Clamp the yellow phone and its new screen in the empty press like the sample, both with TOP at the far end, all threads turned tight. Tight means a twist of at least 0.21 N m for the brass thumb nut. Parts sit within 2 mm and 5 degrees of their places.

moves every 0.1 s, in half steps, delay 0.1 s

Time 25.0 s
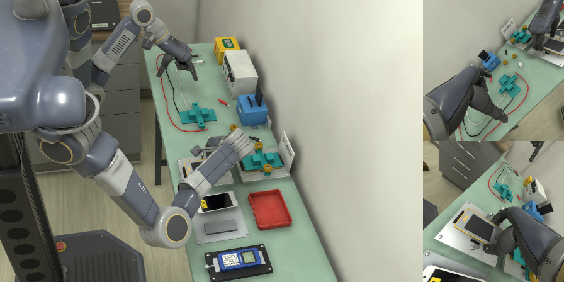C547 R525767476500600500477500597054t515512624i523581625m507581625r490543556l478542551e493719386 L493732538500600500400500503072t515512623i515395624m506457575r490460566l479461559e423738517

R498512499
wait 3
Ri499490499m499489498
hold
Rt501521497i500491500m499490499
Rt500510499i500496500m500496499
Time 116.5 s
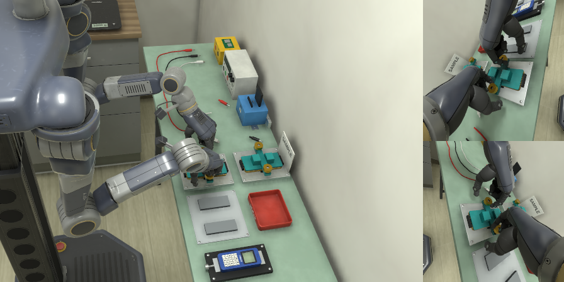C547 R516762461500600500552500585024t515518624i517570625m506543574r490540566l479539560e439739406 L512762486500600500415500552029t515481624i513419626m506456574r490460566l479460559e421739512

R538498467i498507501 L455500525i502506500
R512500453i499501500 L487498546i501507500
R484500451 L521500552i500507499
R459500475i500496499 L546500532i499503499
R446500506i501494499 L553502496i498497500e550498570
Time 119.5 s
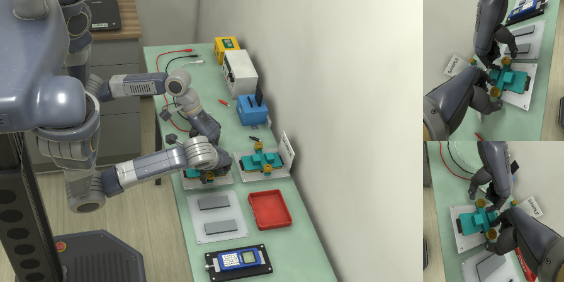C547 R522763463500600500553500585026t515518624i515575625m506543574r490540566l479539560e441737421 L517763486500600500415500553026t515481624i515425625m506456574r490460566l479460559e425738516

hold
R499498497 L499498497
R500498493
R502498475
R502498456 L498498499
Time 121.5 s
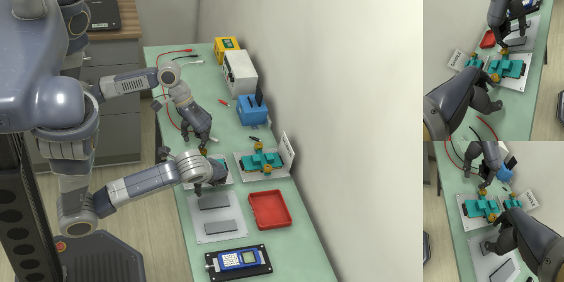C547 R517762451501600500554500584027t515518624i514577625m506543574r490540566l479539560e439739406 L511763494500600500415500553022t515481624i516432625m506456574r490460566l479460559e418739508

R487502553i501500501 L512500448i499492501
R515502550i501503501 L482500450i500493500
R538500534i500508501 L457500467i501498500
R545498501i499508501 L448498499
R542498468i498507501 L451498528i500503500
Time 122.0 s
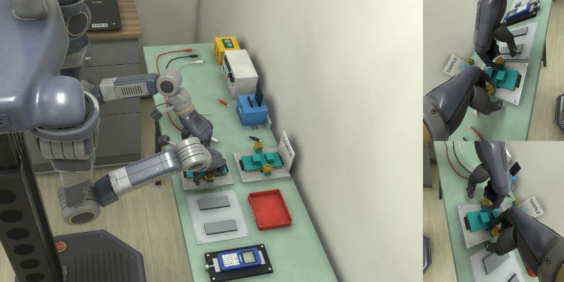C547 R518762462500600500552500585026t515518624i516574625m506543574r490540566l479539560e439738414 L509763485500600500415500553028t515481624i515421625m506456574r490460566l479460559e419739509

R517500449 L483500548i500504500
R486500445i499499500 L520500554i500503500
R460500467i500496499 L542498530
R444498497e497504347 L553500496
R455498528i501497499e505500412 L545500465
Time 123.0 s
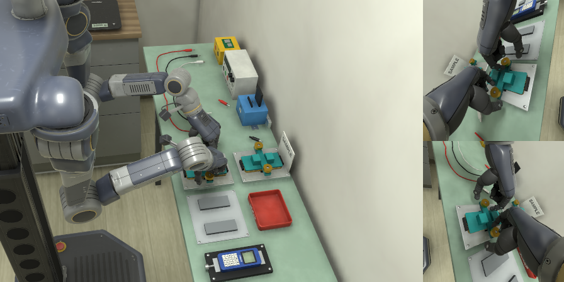C547 R520763463500600500553500585026t515518624i516574625m506543574r490540566l479539560e440738415 L516763485500600500415500553026t515481624i515424625m506456574r490460566l479460559e425738517

R507500497i500501500 Li500501500
hold
hold
L497500501
R499498502500492500500t500504500i500496500 L499500502500494500500t500496501i500504500
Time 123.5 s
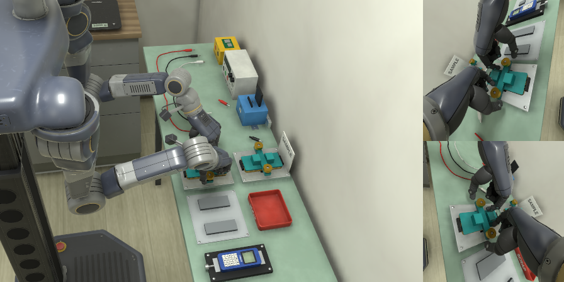C547 R522763463500600500553500585026t515518624i515576625m506543574r490540566l479539560e441737421 L517762485500600500415500553026t515481624i515425625m506456574r490460566l479460559e425738516

R500500500500464500500t500505500m500500499r500500499l500500499 L499500502500476500500t500497500i500505499m500500499r500500499
R498500499500440500500t500501500i500501500m499500500 L498500499500460500500t499500500i500501500m500501500r500501500
R499498497500430500500t500502500i500499500m499500500 L498500499500454500500t500498500i500503500m500501500
R498498499500428500500t500507499i500493499m500500499r500500499l500500499e564476549 L498498499501452498500t500492499i500508499m500500499r500500499l500500499
R500498500500428500500t500501500i500497500m501500500r500500501l501500500 L498498499503452499500t500501500i499500500m500499500r500499500l500500501
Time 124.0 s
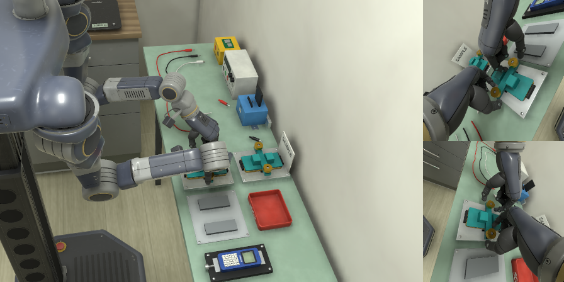C547 R522763463500600500511500599022t515522624i515574625m506543574r490540566l479539559e449735428 L517763486500600500403500525021t515479624i515428625m506457574r490460566l479460559e422739512

R500498500500438500500t500505499i500496499r500501500 L498498499500458500500t500501500i500499500
R499498497500464500500t500497501i500502501r500500501l500500501 L498498499500476500500r500500501
Lm500500501
hold
Rt500499500
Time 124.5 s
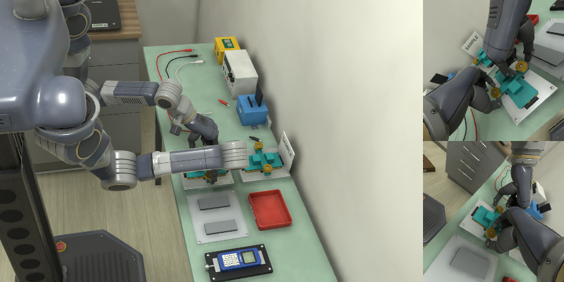C547 R522763463500600500475500597020t515523625i515571626m507543574r490540566l478539560e460731434 L517763486500600500400500501020t515478624i515429625m506456574r490460566l479461560e422739511

hold
hold
L500500500
R498502499 L498500499
hold
hold
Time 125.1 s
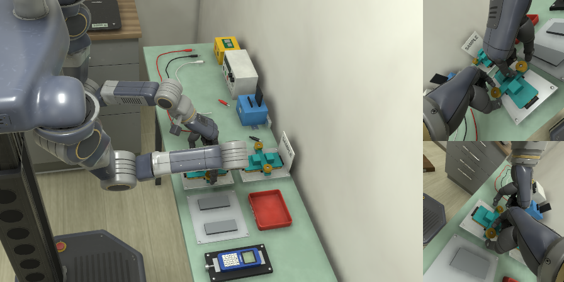C547 R522763463500600500475500597020t515523625i515571626m507543574r490540566l478539560e460731434 L517763486500600500400500501020t515478624i515429625m506456574r490460566l479461560e422739512

Rt500503500i500498500 L498500499t500499500i500501500
R498498499t500506500i500494500 Lt500495500i500504500
hold
Rt500506500i500494500 Lt500496500i500504500
Rt500505500i500499500 Lt500496500i500504500
Rt501509497i501489497r500500499l501500499 Li500504500
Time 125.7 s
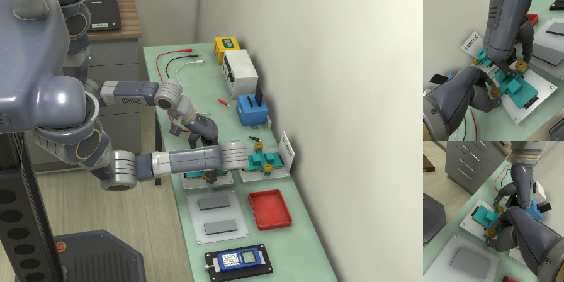C547 R522763463500600500475500597012t515528625i515567626m507543574r490540566l478539560e460731434 L517763486500600500400500501014t515474624i516433625m506456574r490460566l479461560e422739511

Rt502523492i503476491m500500497r500500497l501500497 Lt500501500i500502500
Rt504534484i506464483 Lt501491497i501510497m500500499r500500499l500500499
Rt504535483i507464482m500500497r500500497 Lt502477492i503523491m500500497r500500497l500500497
Rt504536484i507464483m500500497r500500497l501500498 Lt504464485i506534484
Rt504535484m500500497l501500498 Lt504465485i506533484m500500497r500500497l501500497
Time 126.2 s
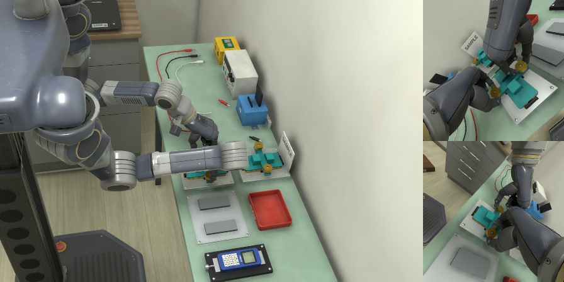C547 R522763462500600500475500597009t515530624i515565625m507543571r490540563l479539557e460731434 L517763485500600500400500502010t515471624i515436625m506456573r490460564l479460558e422739511

Rm500500497r500500497l500500498 Lt505465485i507533484m500500497r500500497l501499498
Rm500500497r500500497l500500498 Lm500500497l501499498
Li506534484m500500497r500500497l500500498
Rm500500497r500501497l500501498 Lm500500497r500500497l500500498
hold
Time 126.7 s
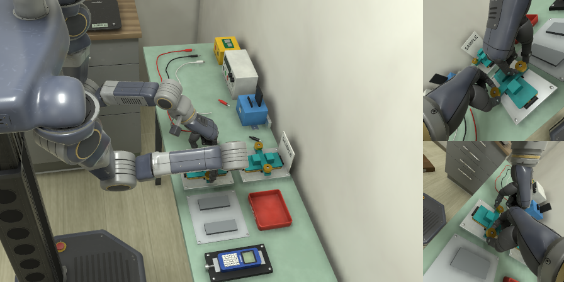C547 R522763463500600500475500597009t515530624i515565625m507544566r490540559l479539554e460731434 L517763485500600500400500502009t515471624i515436625m506456568r491460560l479460555e422739511

L498498499m500500497r500499497l500499498
Rm500501498r499501499l500501498
Lm500500497l500499498
Lm500499498r499499499
Rr500501499l500501499
hold
Lm500500499r500499499
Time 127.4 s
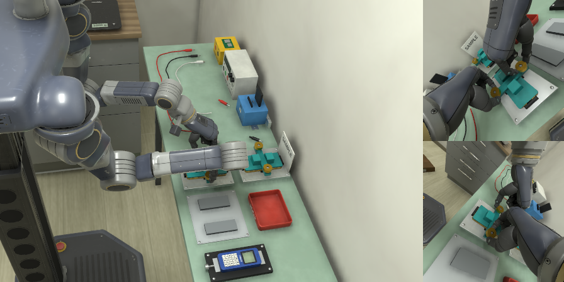C547 R522763463500600500475500597009t515530624i515565625m507545563r490542556l478542551e460731434 L517763486500600500400500501010t515471624i516436625m506455563r490458557l478459552e422739511

hold
R497496498
L497496498
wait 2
R497496498500514500500 L498496499500510500500
R497496498500530500500 L498496499500522500500
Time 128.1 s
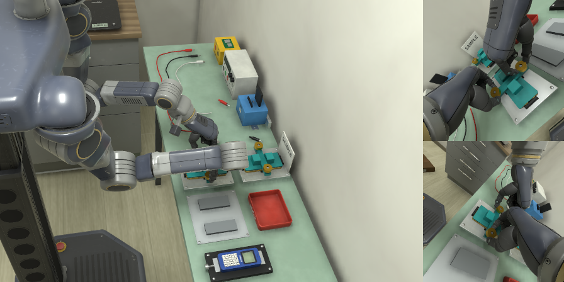C547 R522763463500600500476500597009t515530624i515565625m507545563r490542556l478542551e460731434 L517763486500600500400500502010t515471624i516436625m506455563r490458556l478459551e421739511

R497496498500538500500 L498496499500528500500
R497496498500542500500e463510490 L498496499498532499500
R497496498501550498500 L498496499498538499500
R497496498501556498500 L498498499500542500500
R497496498500562500500 L498496499500546500500
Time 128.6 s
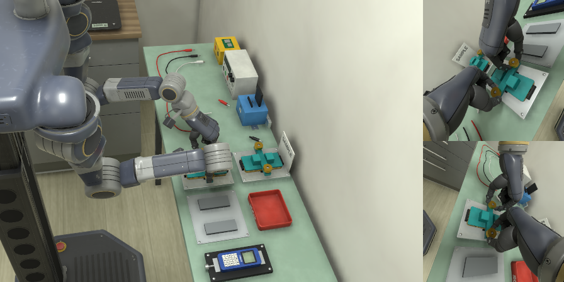C547 R522763462500600500517500599009t513530624i515565625m507545563r490542556l478542551e450734430 L517763486500600500405500532010t517471624i516437625m506455562r490458556l478459551e422739512

R498498499500568500500e452514457 L499496497500550500500
R498498499498570499500t508535484i507464482r500501500 L499496497500552500500
R498496499498568499500 L498496496498552499500t500465484r500499500e535488545
R499496497500564500500 L498496496498548499500
R499496497503560499500 L498496496500544500500
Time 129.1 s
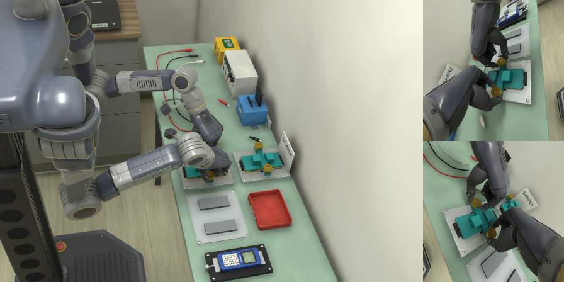C547 R522763463500600500571500571010t513530624i515565625m507544563r490543556l478542551e439738417 L517763486500600500430500571010t520470624i515437625m506455562r490457556l478459551e429737521

R499496497501554498500 L498496496500540500500
R498496496500548500500 L498496496498536499500t497466484
R498496496500542500500e497498508 L498496496498530499500
R498496496500536500500t510536483i507465483e502498508 L498496496500526500500
R498496496500522500500
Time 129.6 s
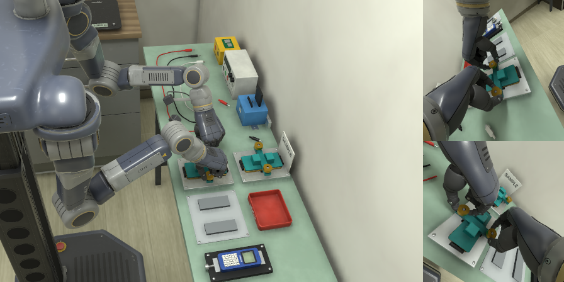C547 R522763463500600500594500534010t510530624i516564625m507544563r490543556l478542550e437739411 L517763486501600500457500590009t521470624i515436625m506455562r490457556l478459551e437734528

R499496494500510500500 L498496496499506502500t495466485i507534483
hold
Rt513537483
R498498496500500500500 Lt494466484i507534482
hold
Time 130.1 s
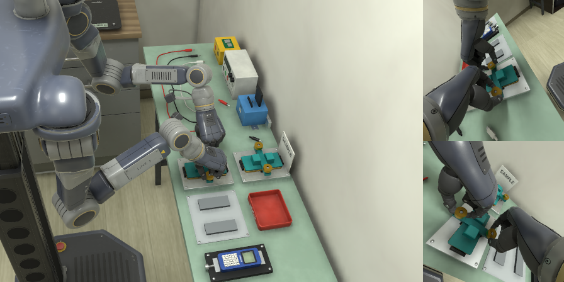C547 R522763463501600500596499528010t510530624i516564625m507544563r490543556l478542550e437739411 L517763486500600499461500592009t521470624i515436625m506455562r490457556l478459551e439733530

hold
Lt493466484
R497498498500500500500t514537483i506466484
hold
hold
Lt492466484
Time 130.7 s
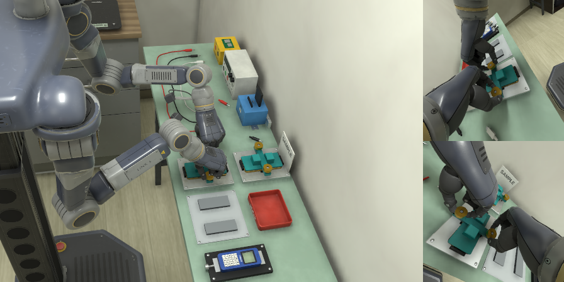C547 R522763463501600500596499529010t511530624i516564625m507544563r490543556l478542550e437739411 L517763486500600499461500592009t520470624i515437625m506455562r490457556l478459551e439733529

R498498499t513536484i505467484 Lt494467486i506533484
Rt507518495i502483495 Lt495484495i503517494
Rt500499500i500501500 Lt501500500i500499500
Rt500498500i500502500 Lt501501500i500498500
Rt500498500i499503500 Lt500502500i500497500
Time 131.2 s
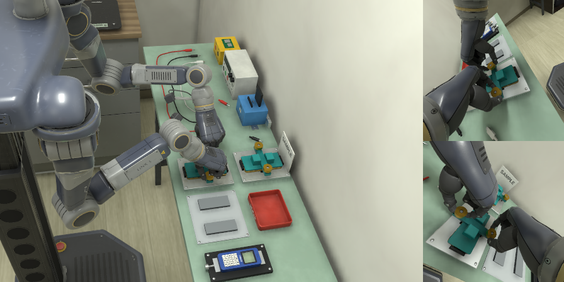C547 R522763463501600500596499529011t511529624i517565626m507544563r490543556l478542550e437739411 L517763485500600499461500592011t519472624i515436625m506455562r490457556l478459551e439733529

Rt501497500i500503500 Lt499502499i500496500
Rt502493500i500506500m500499503r500499502l500499502 Lt498505499i500494500m500501503r500501502l500501501
Rt503494500i499505500m500500506r500497504l500499503 Lt496505500i500496500m500501506r500503504l501503503
Rt503497500i499502500m499500507r500498506l501498506 Lt496503500m500500507r500502506l500502505
Rt502500500m499500506r500499503l501499503 Li500499500m500500506r500501503l500500504
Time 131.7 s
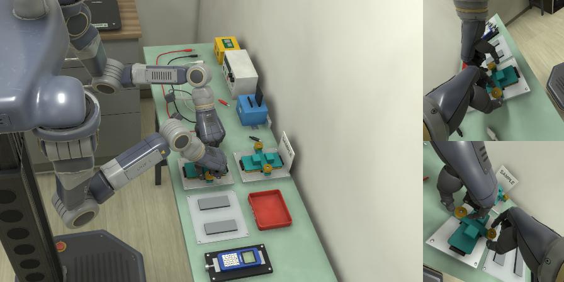C547 R522763463501600500596499528021t512522624i516572626m507544566r490541558l478541552e437739412 L517763485500600499461501592019t518477624i515430625m506456565r490458558l478460553e439733530

Rm499499505r500500502l501498504 Lm500500506r500500502l500500503
Rt501501500r500500502l501499503 Lm500500502r500500502
Rm500500502 Lm500500502l500500502
Rm500501502r500500502l500500502 Lm500500502r500500502l500500502
Rr500500502 Lr500500502
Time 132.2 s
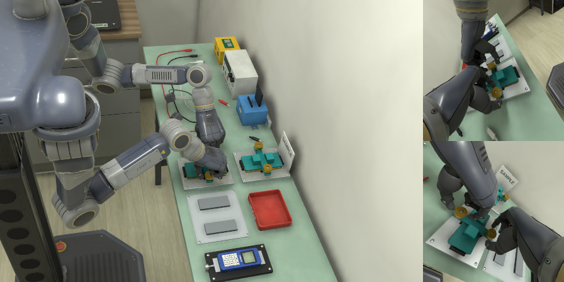C547 R522763463501600500596499528021t515522624i516572626m506543573r490540563l479539558e437739412 L517763485500600499461500592021t516478624i515429625m507456572r490459563l478461558e439733530

Rr500500502l500500501 Lr500500502l501500501
R499498497499480502500r500500502 L497498498501486498500r500500502l501500501
R499498494499444502500 L496500499501462498500
R499498494500420500500 L496500499500448500500
R498498496502414501500 L497498498500444500500
R498498499502412501500 L498498499502444501500
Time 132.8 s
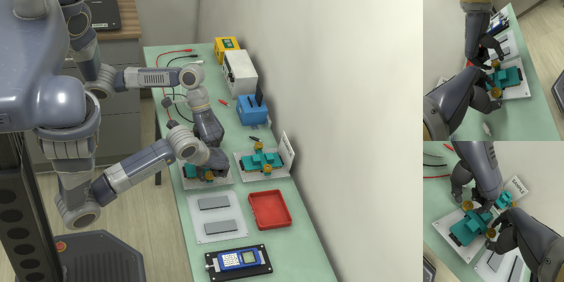C547 R522763462500600499580501559021t515522624i516572626m506544574r490540566l479539559e438739411 L517763485500600500441501581021t516478624i515428625m507457574r490460566l479461560e433736525

R499498502501410498500e543482581 L498500499502444501500
R499498502501410498500 L498500499500444500500
R500498500501412498500 L498498499501446498500
R501496498501434498500 L498498499501460498500
R499498497500470500500 L497498498500482500500
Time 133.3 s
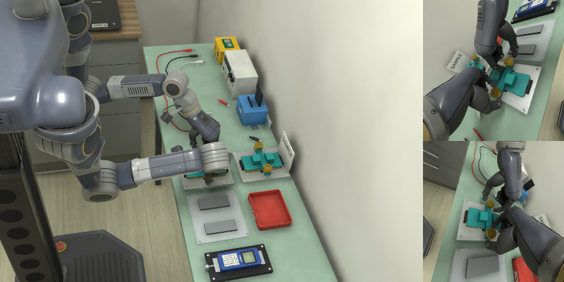C547 R522763463500600500511500599021t515522624i516572626m506544574r490540566l479539559e451734429 L517763486500600500408500540021t516478624i515428625m507457574r490460566l479461560e423739514

hold
hold
L498500499
hold
hold
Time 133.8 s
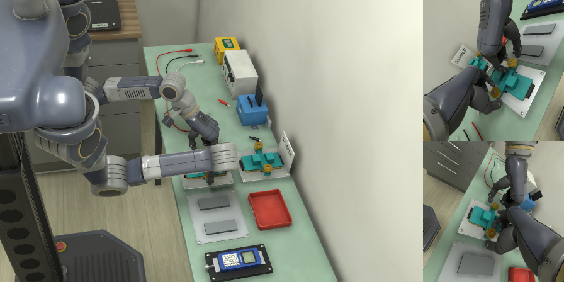C547 R522763462499600500497500600021t515522624i516572626m506544574r490540566l479539559e455733431 L517762485500600500405500532021t516478624i515428625m507457574r490460566l479461560e422739513

R498500499
hold
R497500501
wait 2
Rt500505500i499494500 Lt499497500i500504500
hold
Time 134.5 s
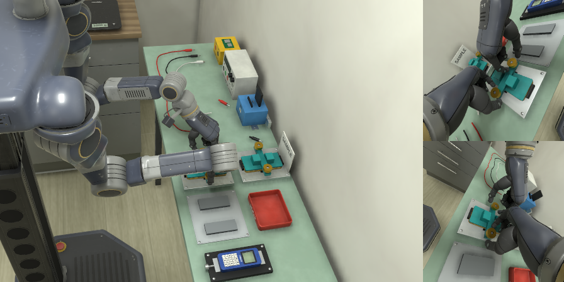C547 R522763462499600500498500600021t515522624i516572626m506544574r490540566l479539559e454733431 L517763485500600500405500532021t516478624i515429625m507457574r490460566l479461560e422739513

Ri500494499 L497498501
Rt500504500i501493499 Lt500497500i500504500
Rt500504500i500498499 Li500504500
Rt500504500i500499500 L498500499t500497500i500504500
Rt501507498i501491498m500500499 Lt500497501i500499500
Rt502521493i504477492m500500497r500500497l500501498
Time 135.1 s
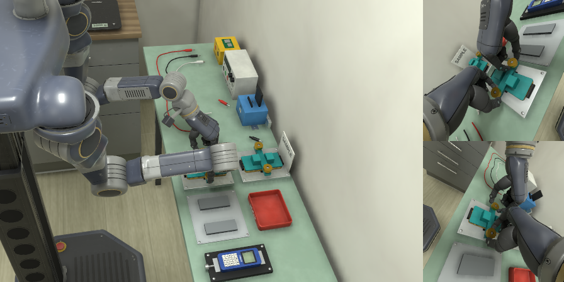C547 R522763462499600500498500600012t515528625i515567626m506544574r490540566l479539559e454733431 L517763485500600500405500532013t515473624i515434625m507457574r490460566l479461560e422739513

Rt503532486i506465484l501500497 Lt501494499i501508498
Rt504534485i507464482m500500497r500500497 Lt502480494i503523493m500500497r500500498l500500498
R497498501t503534484i506464482m500500497r500500497l501500498 Lt504468486i506534485r500500497
Rm500500497r500500497l500500498 Lt504466484i507535483m500500497l501500497
Rm500500497l500500498 Lt504465484i507535483m500500497r500500497
Rm500500497r500500497l500500498 Lm500500497r500500497l501499497
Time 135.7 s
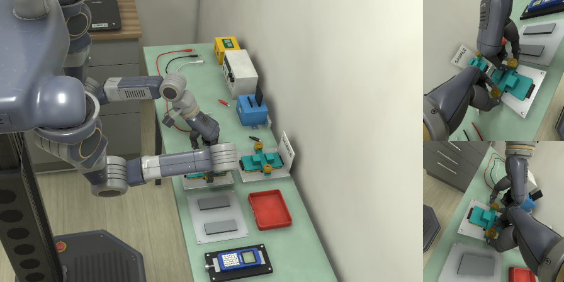C547 R522763463499600500498500600009t516530624i515564625m506544570r490540561l479539556e454733431 L517763486500600500405500532009t516471624i515436625m507456571r490460563l479461558e422739513

Lm500500497
Rm500500497r500501497l500501498 Lt503465484m500500497r500500497l500500498
Lm500500497l500500498
Rm500500497l500501498 Lm500500497r499499497l500500498
hold
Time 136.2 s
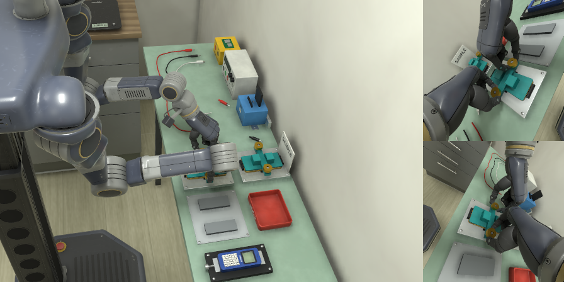C547 R522763463499600500498500600009t516530624i515564625m506544565r490541558l479540553e454733431 L517763486500600500405500532009t516471624i515436625m507456567r491460559l479460554e422739512

Rm500501498r499501499l500501499 Lm500500497l500499498
hold
Lm500499498r500499499
Rr500502499
hold
Li507536482r500499499l500499499
hold
R497496501
hold
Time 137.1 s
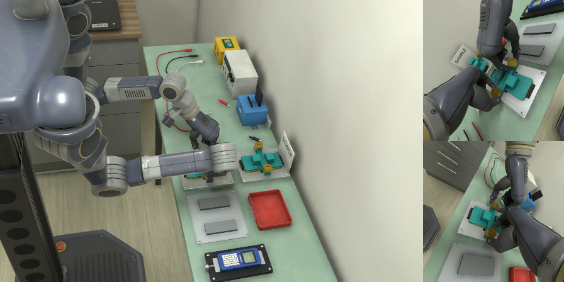C547 R522763463499600500498500600010t516530624i515564625m506545563r490543556l478541551e454733431 L517763486500600500405500532010t516471624i515436625m507455563r490457556l478458551e422739512

hold
R497496501501510498500 L498498499500510500500
R497496501501522498500 L498498499500524500500
R497496498500532500500e472506491 L497498501500534500500
R498496499500540500500 L498498499500540500500
R498496499500544500500 L498498499500544500500t499466484
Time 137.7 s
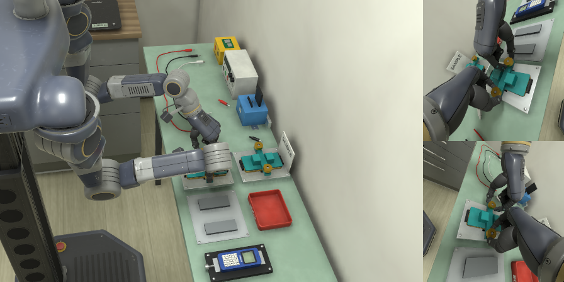C547 R522763463499600500516500599010t512530624i516564625m506545563r490543556l478541551e450734429 L517763486500600500413500549010t519470624i515436625m507455563r490457556l478458551e424739515

R498496499500542500500t508535484i506466483 L497498498500544500500
R499496497498536499500 L497498498500536500500
R499496497499528497500t513536484 L497498498500528500500
R501496496501518498500 L497498498500518500500t494467485i507537481
R501496496t516536484
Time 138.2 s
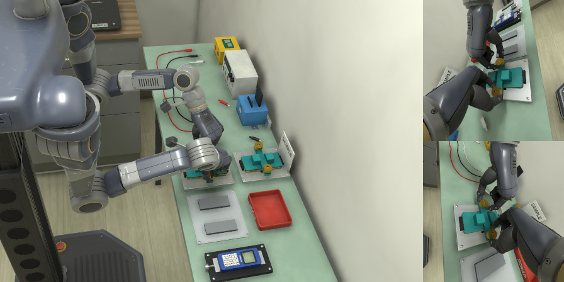C547 R521763463500600500546500589009t506530623i517562625m506545563r490543556l478541551e443737421 L517763486501600500433500574009t522470624i515436625m507455563r490457556l478458551e430737521

hold
Rt518536484
R498498499500500500500
Lt492467485
Rt519536483i505468484
hold
Rt516532487i504472487 Lt493471489i506533485
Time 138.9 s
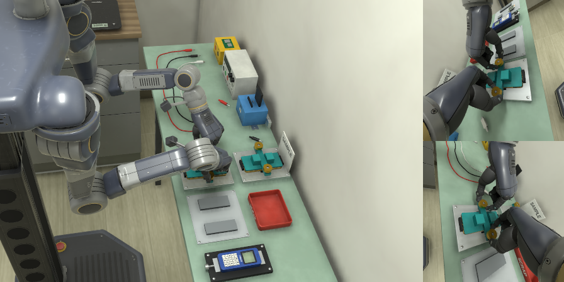C547 R521763463499600501547499588009t507530623i517562625m506545563r490543556l478541551e442737420 L517763486500600500434500575009t521470624i515436625m507455563r490457556l478458551e431737522

Rt508514497i501488496 Lt496488497i503515496
Rt500499500i501500500 Lt500501500i500499500
Rt500498500i501502500 Lt500502500i500498500
Rt500497500i500503500 Lt500503500i500497500
Rt501497500i500504500 Lt499503500i500497500
R497500498t504493500i499507500m500499504r500498503l500499502 Lt497505500i500495500m500501504r500500503l500501503
